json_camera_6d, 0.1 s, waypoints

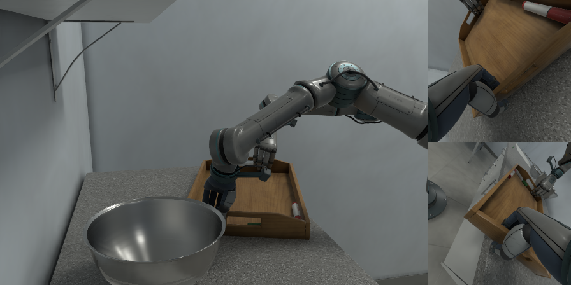R 183 87 1360, -14 93 34, -12 32 -94, 19, tips 15 30 122, 21 64 123, 4 65 123, -12 65 120, -28 68 108. L 14 194 937, -20 98 6, -6 5 -100, 20, tips 15 -30 122, 21 -65 123, 4 -65 123, -13 -66 120, -28 -67 108. Camera 455, 0 -97 -25
{"right": {"position": [0.183, 0.087, 1.360], "rotation": [0.983, 0.169, -0.065, -0.118, 0.325, -0.938], "gripper": 0.019, "thumb": [0.015, 0.030, 0.122], "index": [0.021, 0.064, 0.123], "middle": [0.004, 0.065, 0.123], "ring": [-0.012, 0.065, 0.120], "little": [-0.028, 0.068, 0.108]}, "left": {"position": [0.014, 0.194, 0.937], "rotation": [0.977, 0.207, -0.046, -0.056, 0.045, -0.997], "gripper": 0.020, "thumb": [0.015, -0.030, 0.122], "index": [0.021, -0.065, 0.123], "middle": [0.004, -0.065, 0.123], "ring": [-0.013, -0.066, 0.120], "little": [-0.028, -0.067, 0.108]}}

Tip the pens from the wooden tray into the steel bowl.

{"right": {"position": [0.183, 0.092, 1.360], "rotation": [0.991, 0.103, -0.086, -0.114, 0.306, -0.945], "gripper": 0.020, "thumb": [0.015, 0.031, 0.121], "index": [0.021, 0.065, 0.123], "middle": [0.004, 0.065, 0.123], "ring": [-0.012, 0.065, 0.120], "little": [-0.028, 0.068, 0.108]}, "left": {"position": [0.013, 0.198, 0.939], "rotation": [0.989, 0.134, -0.067, -0.076, 0.061, -0.995], "gripper": 0.020, "thumb": [0.015, -0.030, 0.122], "index": [0.021, -0.065, 0.123], "middle": [0.004, -0.065, 0.123], "ring": [-0.013, -0.065, 0.120], "little": [-0.027, -0.068, 0.108]}}
